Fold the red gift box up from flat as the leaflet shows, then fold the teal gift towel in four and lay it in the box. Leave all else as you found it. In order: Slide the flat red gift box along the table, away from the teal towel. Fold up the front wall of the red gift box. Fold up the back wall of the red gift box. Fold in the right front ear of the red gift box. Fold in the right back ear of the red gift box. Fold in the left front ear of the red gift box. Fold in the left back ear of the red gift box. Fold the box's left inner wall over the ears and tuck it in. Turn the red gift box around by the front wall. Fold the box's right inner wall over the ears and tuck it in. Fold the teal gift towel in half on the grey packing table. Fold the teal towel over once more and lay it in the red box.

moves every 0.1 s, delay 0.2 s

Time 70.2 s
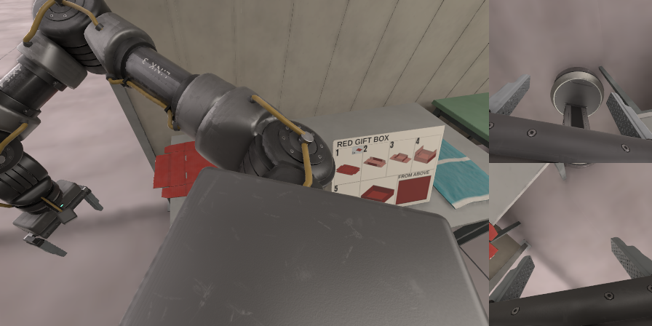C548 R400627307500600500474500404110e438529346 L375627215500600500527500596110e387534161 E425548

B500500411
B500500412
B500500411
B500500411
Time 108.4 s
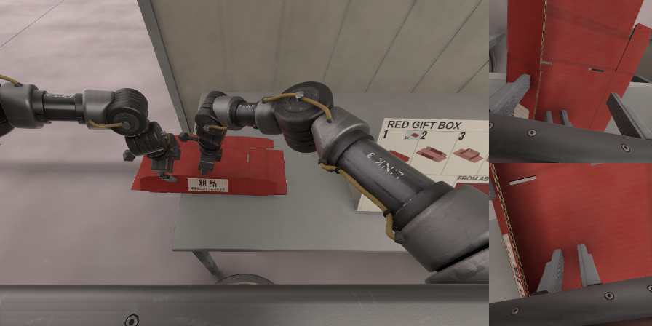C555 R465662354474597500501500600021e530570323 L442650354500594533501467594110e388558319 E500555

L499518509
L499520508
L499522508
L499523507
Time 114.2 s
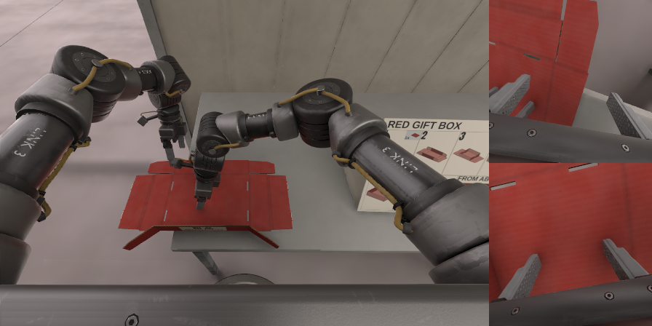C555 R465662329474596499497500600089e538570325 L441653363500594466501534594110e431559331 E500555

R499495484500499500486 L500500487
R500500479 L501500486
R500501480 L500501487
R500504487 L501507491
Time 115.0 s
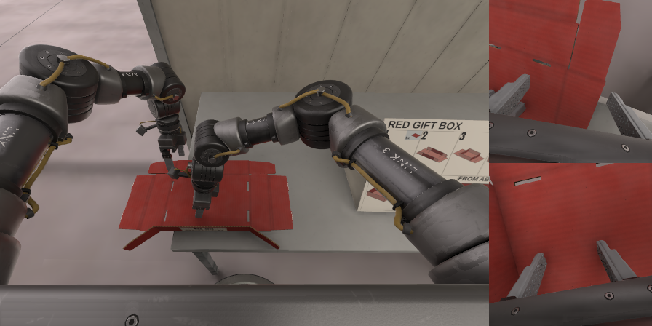C555 R465662321475597499497500600072e539571325 L441657355500594466501534594110e421559330 E500555

R500508500500500500500 L500515499
L499511497
L500506494
L499501492
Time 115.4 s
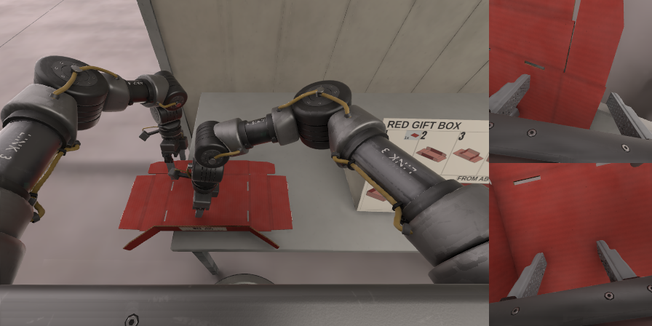C555 R464662321474597499497500600072e538571325 L441662355500594466501534594110e422563330 E500555

L500499493
L499498496
L500496499
L500494500
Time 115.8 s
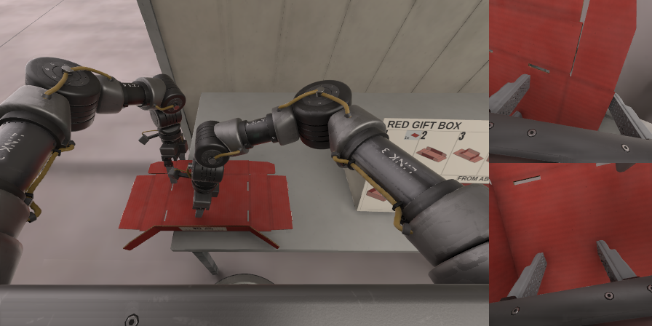C555 R464662321474597499497500600072e538570325 L441662352500594466501534594110e419562329 E500555

L500492499
L500491499
L500490498
L499489497
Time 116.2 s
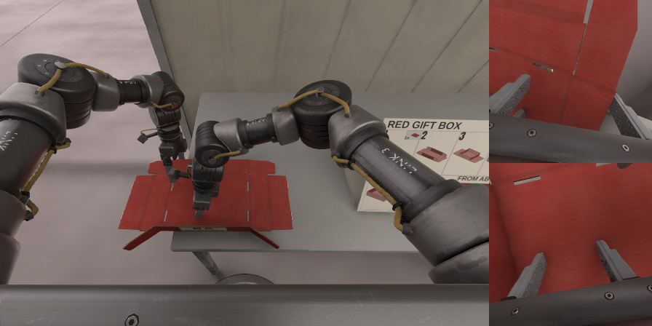C555 R464662321474597499497500600072e538570325 L441660352500594466501534594110e418561329 E500555

L499488495
L499487494
L500487492
L500487491
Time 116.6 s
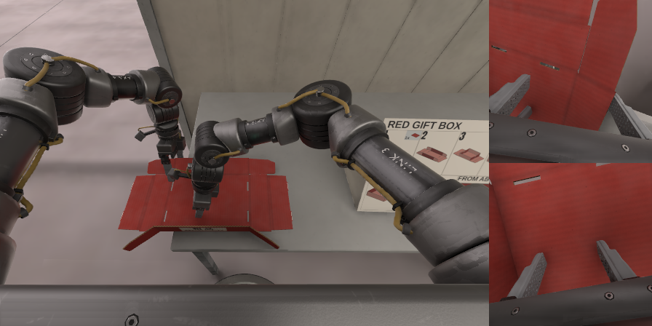C555 R464662320474597499496500600072e538570325 L441655350500594466501534594110e415557329 E500555

L500487489
L500489487
L500490485
L500491484
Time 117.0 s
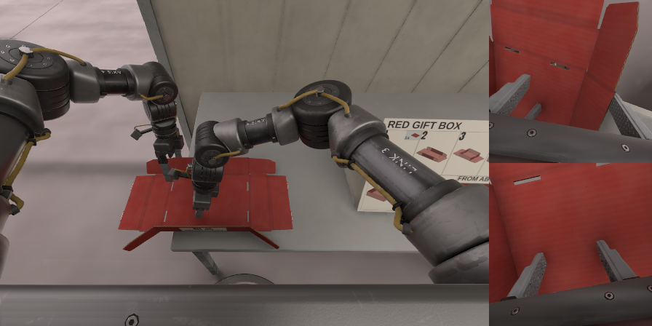C555 R464662321474597499496500600072e538570325 L441651347500594466501534594110e410554328 E500555

L500493484
L500494484e490493497
L500495485e492490498
L500497484e493492497
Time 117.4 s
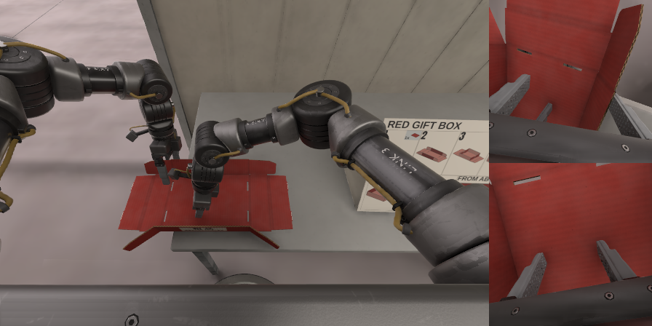C555 R464662321474597499496500600072e538570325 L441647342500594467500533594110e405551326 E500555

L500499484e493492498
L500500488e494496499
hold
R501508500500501500500
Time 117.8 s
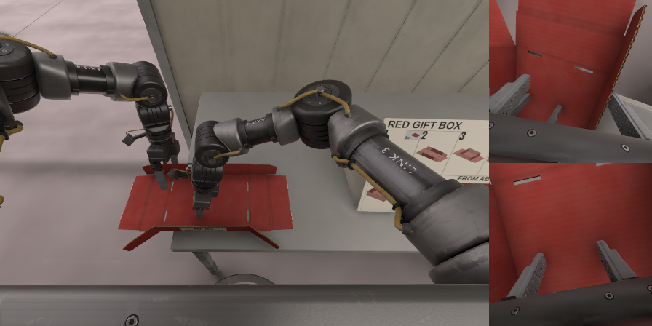C555 R464662321474597499496500600072e538570325 L441646337500594467501533594110e403548325 E500555

hold
hold
L500502491
L499504485
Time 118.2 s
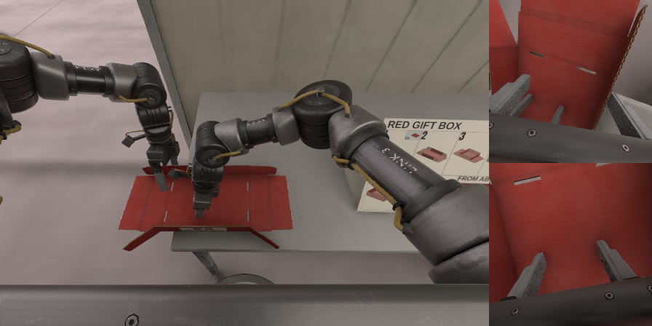C555 R464662321474597499496500600072e538570325 L441646337500594467501533594110e402548325 E500555

L499507480
L499510481
L499512483
L500514486
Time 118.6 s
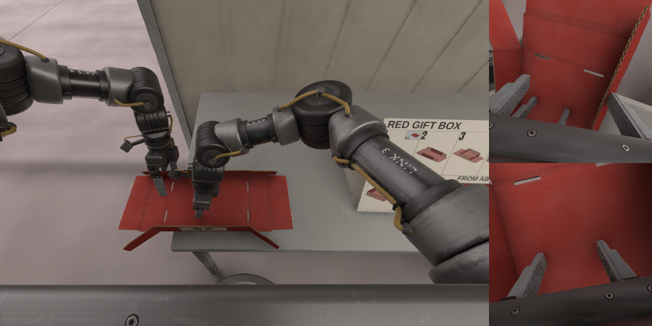C555 R464662321474596499496500600072e538571325 L441648332500594467501533594110e399549324 E500555

L500514489
L499514491
L499515492
L499517492
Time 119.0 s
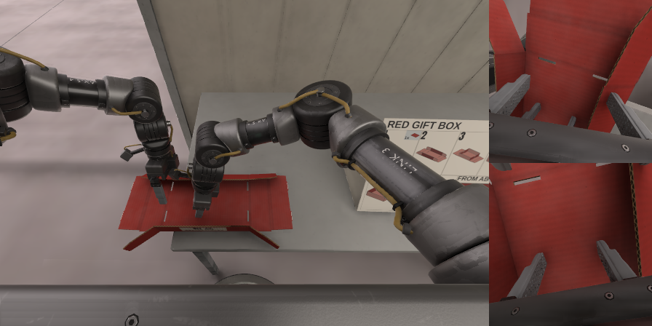C555 R464662321474596499496500600072e538571325 L441651328500595468501532595110e398552324 E500555

hold
hold
L499513495
hold
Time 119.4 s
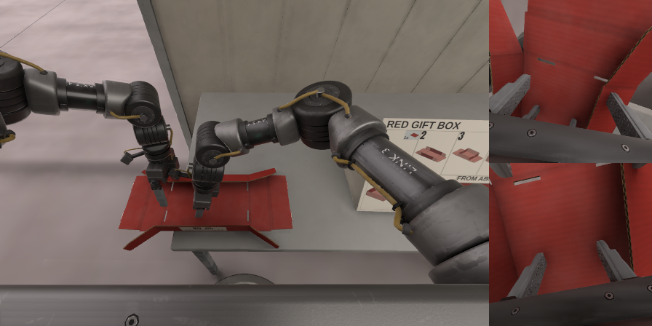C555 R464662321474596499497500600072e538571326 L441652328500595470500530595109e397553324 E500555

hold
hold
hold
hold
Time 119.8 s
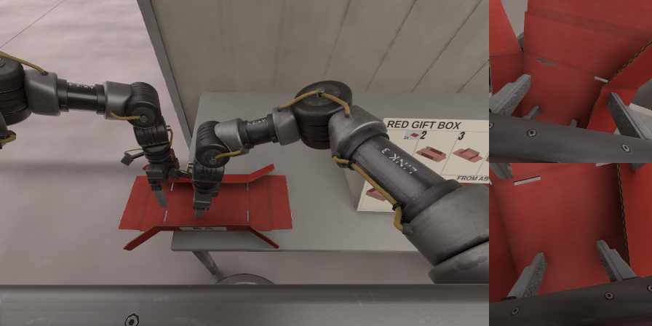C555 R464662321474596499497500600072e538571326 L441653327500595470500530595109e397553324 E500555

L499503500
L499496504
L499490510
L499487514
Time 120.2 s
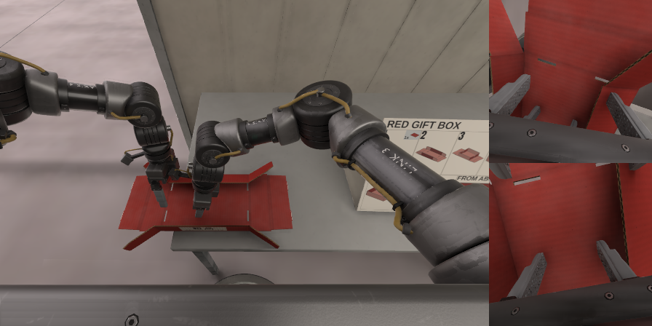C555 R464662321474596499497500600072e538571325 L441652328500595468501532595110e397553324 E500555

L500487519
L500490523
L500495525
L500500524
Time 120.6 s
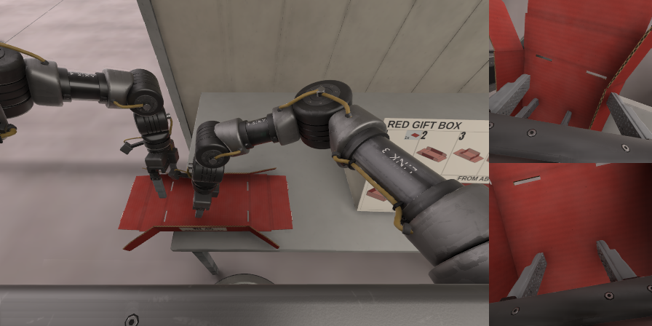C555 R464662321474597499496500600072e539571325 L441647334500594466501534594110e401549325 E500555

L500505521
L500508518
L499507511
hold
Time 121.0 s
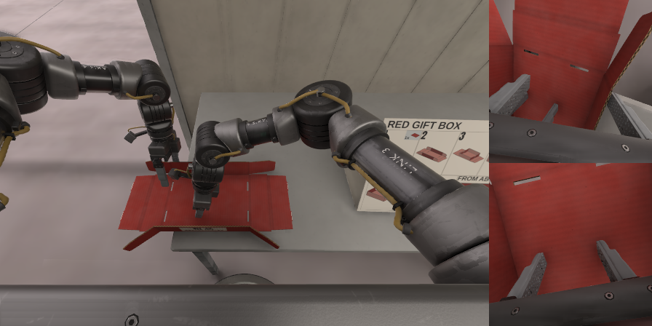C555 R464662321474597499497500600072e538571325 L441648342500594465501535594110e407550327 E500555

hold
L500500501
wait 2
L499488502506500500490e489486495
L498475503512500500480e476474490
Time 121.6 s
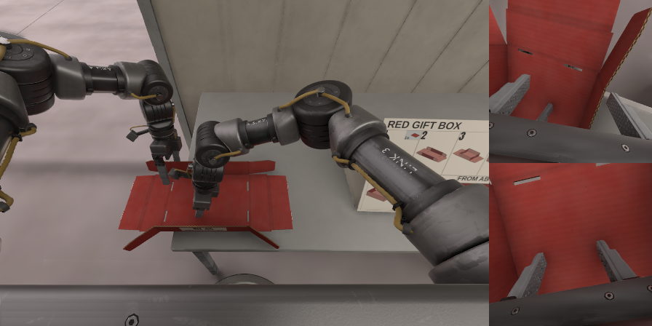C555 R464662321474597499497500600072e538571325 L441648343500594466501534594110e407551327 E500555

L497465503516500500500e469467486
R502508502 L497467503515500500483
R508508511 L501478503512500498500
R515508522 L505491504508500496496
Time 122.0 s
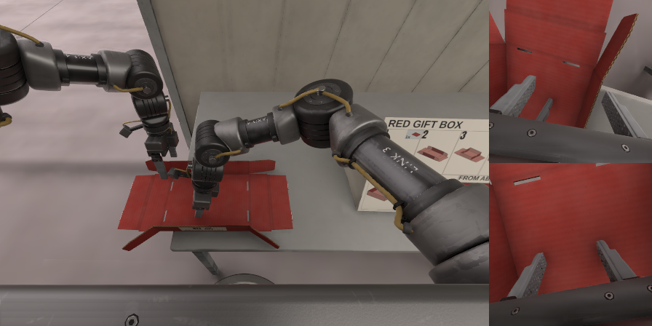C555 R464662321474597499497500600072e539570325 L441638344500598480501520598085e398540323 E500555

R521508532 L507498504505499495500
R523508534 L508500505504499495495
R524508534 L508500504504500495500
R524508533e514497504 L509500503505500494496
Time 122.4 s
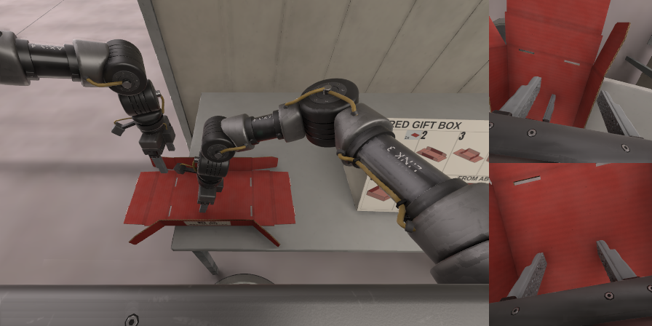C555 R469662328473596499496500600072e544570327 L443634345505600491501508600076e393539320 E500555

R523508533 L508499503505500494500
R523505531 L509500503505499494500
R521492521 L513503504503500494500
R520477510501499499487 L519507503501500494500
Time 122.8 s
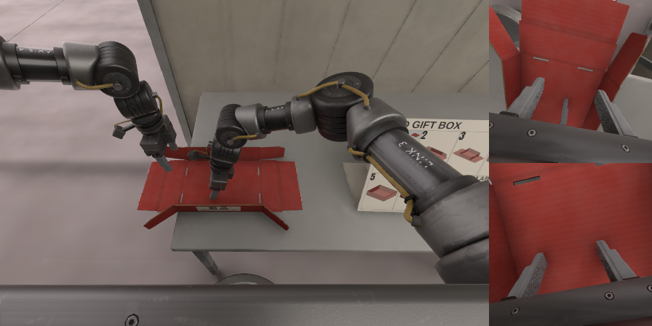C555 R476662339473596499497500600072e549568329 L446633346512599498501502600072e389540319 E500555

R517468499502494498500 L523508502500500494500
R519470494503489495473 L525508499500500494500
R519474492503486494500 L524508499500500494500
R519476492503485494484 L523509500500500494500
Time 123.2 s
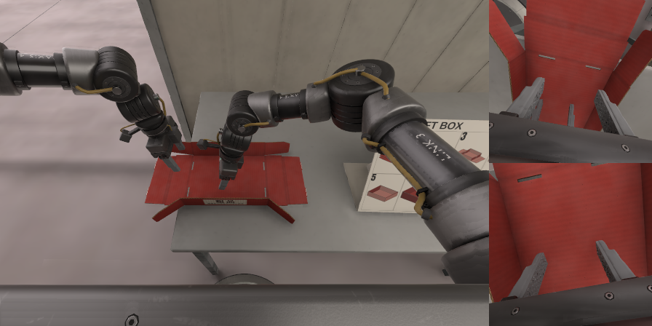C555 R484654341476597499492499600056e555559330 L453636346519598500501500600072e390544319 E500555

R519477493503485494500e505471501 L521514501
R519479493503484494497e503471500 L521519500500500498500e514513508
R520485489503483495500 L520521500e517514509
R520493484502481496496 L519521499e518512509
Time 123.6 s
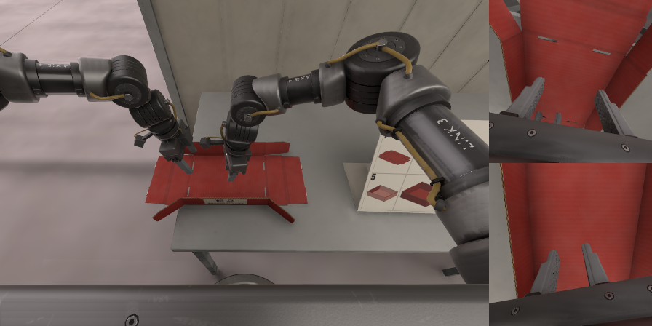C555 R490646339482598499475496597033e558551330 L461639346525597499501500600072e393547320 E500555

R520500480502480497500 L519522499e519515509
R520501480501479498496 L518523500
R520501480501480498500 L512522500
R520500481501480498497 L505521500
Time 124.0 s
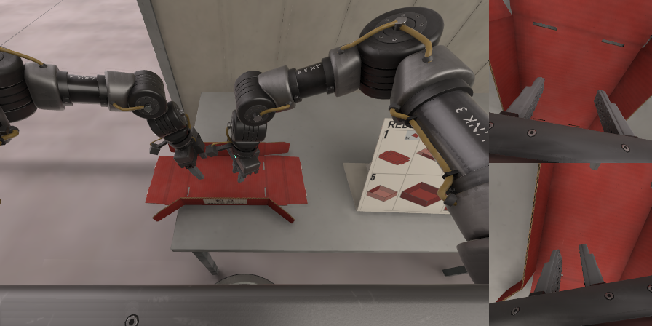C555 R499642333488599499449495586022e561544331 L469648346526597499501500600072e402554325 E500555

R519500480501480498500 L501520500
R519500480501480498496 L499519499
R520500480501480498500 L499513500
R520500480501480498496 L500506500
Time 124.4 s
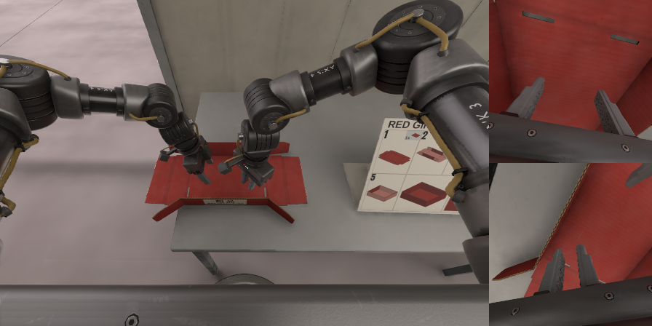C555 R506642326491600498428495570015e566542330 L471656346526597499501500600072e404560325 E500555

R520500481502479498500
R520500480502479497500
R520500481502480497500e502493499
R520500480501480498496e504493499
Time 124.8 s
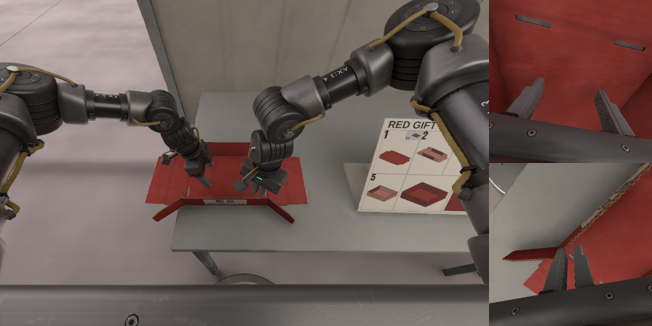C555 R514642318494600498412496547011e568540330 L471659346526597499501500600072e404561325 E500555

R520500481501480498500
R520500481501480498495
R520500481501479498500
R519500482501481498500
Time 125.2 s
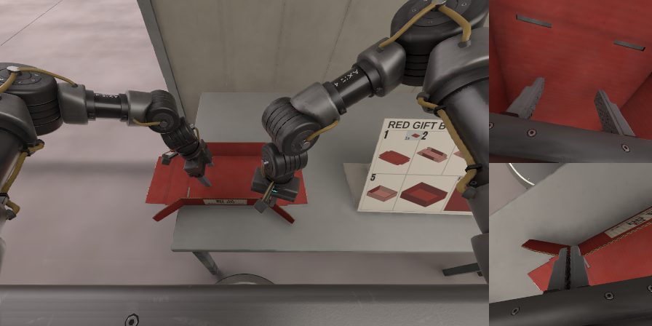C555 R521642311498600499403498522000e570538330 L471659346526597500501500600072e404562325 E500555

R513500488501487498500
hold
hold
hold
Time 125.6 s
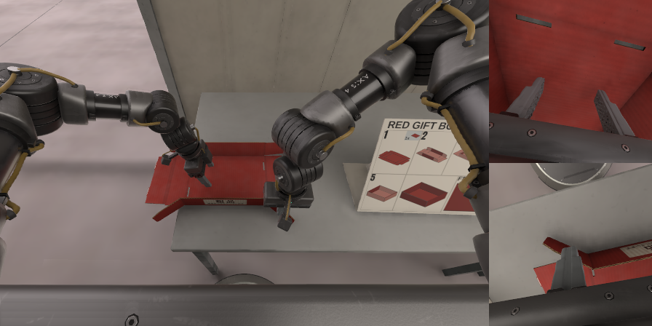C555 R527642305500600500400500501000e570538330 L471659346526597500501500600072e404562325 E500555

hold
hold
L501499499
hold
hold
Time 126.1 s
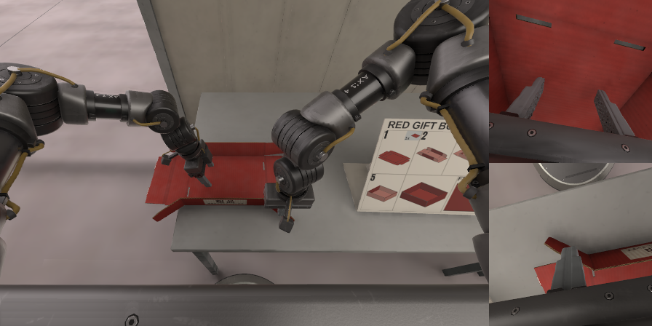C555 R527642305500600500400500501000e570538330 L471659346526597500501500600072e404562325 E500555

L500500499
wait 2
R500512499 L500505500
R500524499 L500510500
R501533499 L500514500
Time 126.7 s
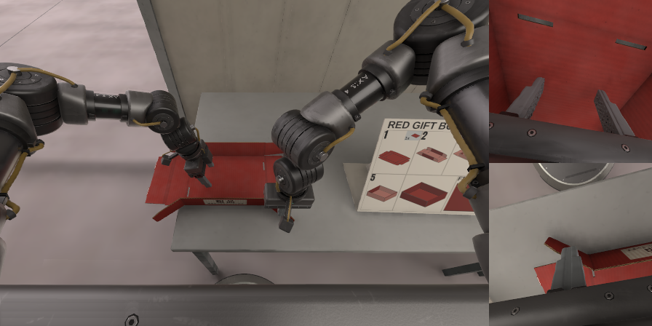C555 R527643305500600500400500501000e570538330 L471659346526597500501500600072e404562325 E500555

R501533500 L500513500
R501532500e499529501 L500508500
R502530501e500524501
R510521507
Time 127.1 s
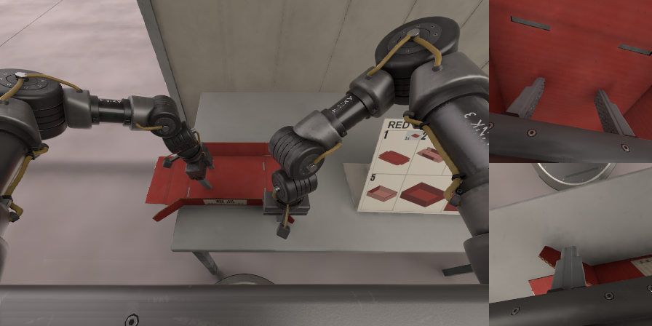C555 R527656305500600500400500501000e570551331 L471662346526597500501500600072e404564325 E500555

R517509515
R522502524e538504497
R520499530e537504495
R515500535
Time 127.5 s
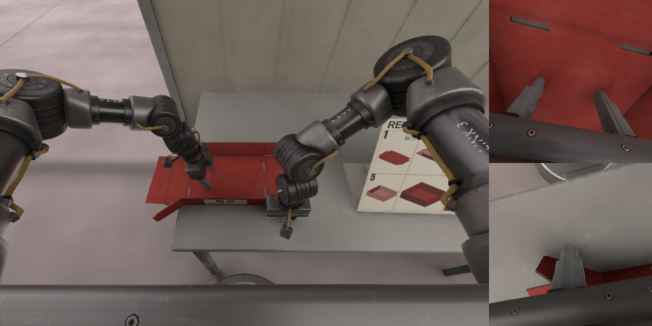C555 R533661309500600500400500501000e577555331 L471662346526597500501500600072e404564325 E500555

R507500537
R498500537
R491500536
R484500534
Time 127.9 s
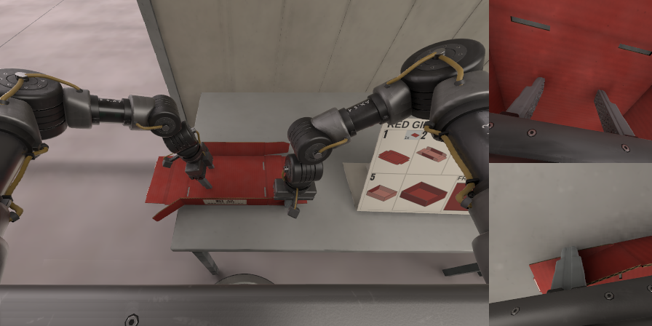C555 R536661322500600500400500501000e584555329 L471662346526597500501500600072e404564325 E500555

R479500530
R472500524
R468500519
R465500511
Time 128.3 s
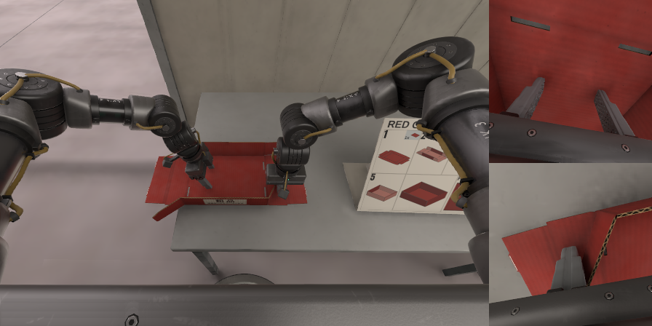C555 R529661334500600500400500501000e578555331 L471662346526597500501500600072e404564325 E500555

R464500504
R465501496
R467501491e470500499
R472501486
